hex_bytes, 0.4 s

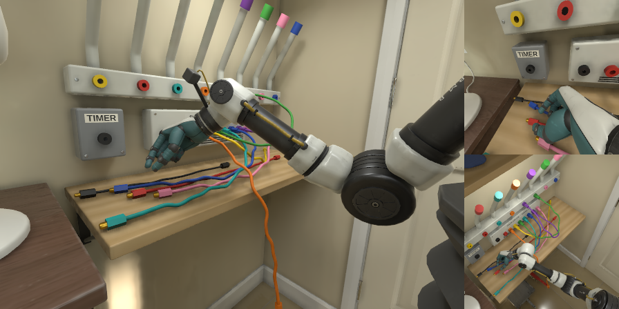R -172 126 480, -48 74 -48, -68 4 74, 11, tips 15 28 125, 15 65 125, 6 44 74, -10 40 66, -21 39 60. Base. Camera 979, 1 20 98, 100 -3 0

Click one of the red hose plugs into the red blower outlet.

7AB8298BE8A77FA753E17800800800800800800800800800800800800800800800800800800
